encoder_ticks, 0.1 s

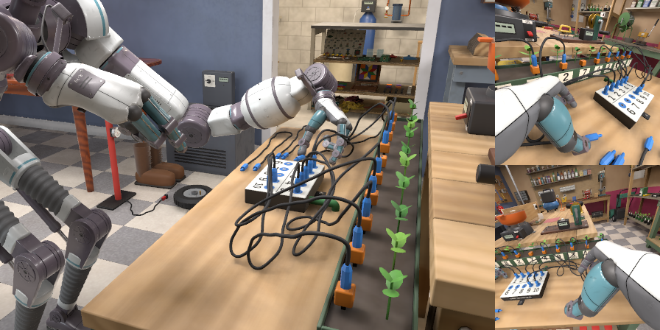R joints 61 65 -9 124 68 -65 67, 702 -296 196, 17 62 -76, 97 -25 1, 50, tips 21 9 154, 21 106 155, 9 55 93. L joints 74 21 -4 79 67 -87 1, 862 199 21, -23 -60 -76, -92 39 -3, 51, tips 22 -9 153, 21 -107 155, 8 -54 93. Torso joints 284. Base. Camera 1084 -856 409, -35 86 -37, 93 37 0
2737,2784,1949,3458,2823,1305,2809,50,21,9,154,21,106,155,9,55,93,2894,2283,2004,2952,2808,1061,2060,51,22,-9,153,21,-107,155,8,-54,93,284,0,0,2048

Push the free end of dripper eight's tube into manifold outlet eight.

2738,2784,1949,3457,2823,1304,2809,50,22,9,153,21,106,155,9,55,92,2878,2273,2012,2982,2771,1082,2102,50,22,-9,153,22,-107,155,8,-54,93,284,0,0,2048
